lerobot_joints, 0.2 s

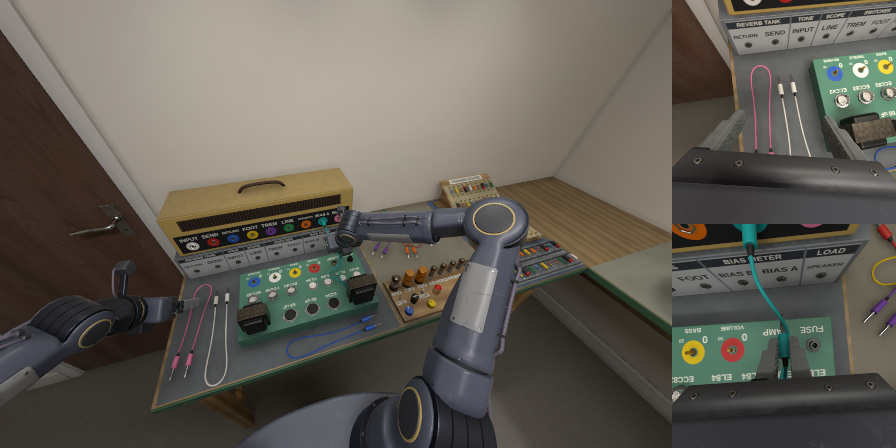R joints 28 43 47 100 -80 48 56, 575 -186 129, 46 2 -89, 2 -100 -1, 13. L joints 92 32 98 123 -68 40 24, 449 287 204, 58 -15 -80, -24 -97 1, 95. Torso joints 524. Base. Head -16 41. Camera 53 -23 726, 72 -21 -66, -28 -96 0
{"right_j1.pos": 27.8, "right_j2.pos": 42.8, "right_j3.pos": 46.7, "right_j4.pos": 100.2, "right_j5.pos": -79.9, "right_j6.pos": 47.9, "right_j7.pos": 55.8, "right_grip.pos": 11, "left_j1.pos": 91.6, "left_j2.pos": 31.9, "left_j3.pos": 97.6, "left_j4.pos": 123.1, "left_j5.pos": -68.5, "left_j6.pos": 40.1, "left_j7.pos": 24.2, "left_grip.pos": 86, "t1.pos": 523.8, "forward.pos": 0.0, "left.pos": 0.0, "turn_left.pos": 0.0, "pan.pos": -16.2, "tilt.pos": 41.0}

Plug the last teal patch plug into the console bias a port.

{"right_j1.pos": 24.8, "right_j2.pos": 50.5, "right_j3.pos": 44.9, "right_j4.pos": 89.8, "right_j5.pos": -81.2, "right_j6.pos": 49.5, "right_j7.pos": 51.8, "right_grip.pos": 0, "left_j1.pos": 91.8, "left_j2.pos": 31.9, "left_j3.pos": 98.0, "left_j4.pos": 123.0, "left_j5.pos": -68.3, "left_j6.pos": 40.2, "left_j7.pos": 24.0, "left_grip.pos": 86, "t1.pos": 522.9, "forward.pos": -0.1, "left.pos": 0.0, "turn_left.pos": 0.0, "pan.pos": -16.0, "tilt.pos": 41.0}
